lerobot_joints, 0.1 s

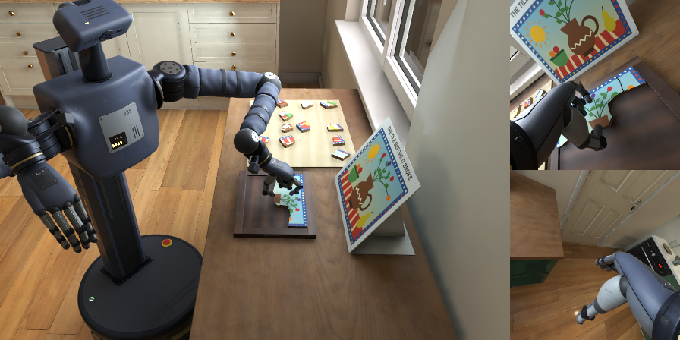R joints 110 78 -70 125 -91 95 -134, 420 -321 313, 0 0 -100, 100 0 0, 96, tips 15 -12 123, 21 106 124, 4 106 125, -13 107 122, -28 104 102. L joints 73 56 -86 122 40 -96 108, 501 264 38, 3 -3 -100, -75 -67 0, 30, tips 16 -17 107, 16 -78 107, 6 -45 64, -10 -42 57, -22 -41 52. Torso joints 593. Base. Camera 1071 -532 891, -51 60 -61, 77 64 -1
{"right_j1.pos": 109.8, "right_j2.pos": 78.1, "right_j3.pos": -69.6, "right_j4.pos": 124.8, "right_j5.pos": -90.8, "right_j6.pos": 95.0, "right_j7.pos": -133.9, "right_grip.pos": 100, "right_thumb_x.pos": 15.0, "right_thumb_y.pos": -12.0, "right_thumb_z.pos": 123.1, "right_index_x.pos": 21.1, "right_index_y.pos": 105.6, "right_index_z.pos": 124.2, "right_middle_x.pos": 4.0, "right_middle_y.pos": 106.3, "right_middle_z.pos": 125.3, "right_ring_x.pos": -12.5, "right_ring_y.pos": 106.7, "right_ring_z.pos": 121.6, "right_little_x.pos": -28.1, "right_little_y.pos": 104.4, "right_little_z.pos": 102.2, "left_j1.pos": 73.0, "left_j2.pos": 55.8, "left_j3.pos": -86.0, "left_j4.pos": 121.9, "left_j5.pos": 40.4, "left_j6.pos": -95.9, "left_j7.pos": 108.1, "left_grip.pos": 31, "left_thumb_x.pos": 16.0, "left_thumb_y.pos": -16.5, "left_thumb_z.pos": 106.9, "left_index_x.pos": 15.9, "left_index_y.pos": -78.3, "left_index_z.pos": 107.4, "left_middle_x.pos": 6.4, "left_middle_y.pos": -44.5, "left_middle_z.pos": 64.1, "left_ring_x.pos": -9.7, "left_ring_y.pos": -41.7, "left_ring_z.pos": 56.9, "left_little_x.pos": -22.0, "left_little_y.pos": -41.4, "left_little_z.pos": 51.6, "t1.pos": 593.1, "forward.pos": 0.0, "left.pos": 0.0, "turn_left.pos": 0.0}

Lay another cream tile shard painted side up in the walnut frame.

{"right_j1.pos": 109.9, "right_j2.pos": 78.1, "right_j3.pos": -69.5, "right_j4.pos": 124.9, "right_j5.pos": -90.8, "right_j6.pos": 95.1, "right_j7.pos": -133.8, "right_grip.pos": 100, "right_thumb_x.pos": 14.9, "right_thumb_y.pos": -12.0, "right_thumb_z.pos": 123.1, "right_index_x.pos": 21.1, "right_index_y.pos": 105.6, "right_index_z.pos": 124.3, "right_middle_x.pos": 3.9, "right_middle_y.pos": 106.3, "right_middle_z.pos": 125.3, "right_ring_x.pos": -12.6, "right_ring_y.pos": 106.7, "right_ring_z.pos": 121.6, "right_little_x.pos": -28.2, "right_little_y.pos": 104.3, "right_little_z.pos": 102.2, "left_j1.pos": 74.2, "left_j2.pos": 59.6, "left_j3.pos": -84.4, "left_j4.pos": 124.5, "left_j5.pos": 42.6, "left_j6.pos": -96.3, "left_j7.pos": 106.2, "left_grip.pos": 29, "left_thumb_x.pos": 16.2, "left_thumb_y.pos": -16.6, "left_thumb_z.pos": 106.8, "left_index_x.pos": 16.4, "left_index_y.pos": -77.5, "left_index_z.pos": 107.4, "left_middle_x.pos": 6.4, "left_middle_y.pos": -43.0, "left_middle_z.pos": 71.4, "left_ring_x.pos": -9.7, "left_ring_y.pos": -40.2, "left_ring_z.pos": 63.4, "left_little_x.pos": -21.5, "left_little_y.pos": -40.0, "left_little_z.pos": 56.6, "t1.pos": 593.0, "forward.pos": 0.0, "left.pos": 0.0, "turn_left.pos": 0.0}
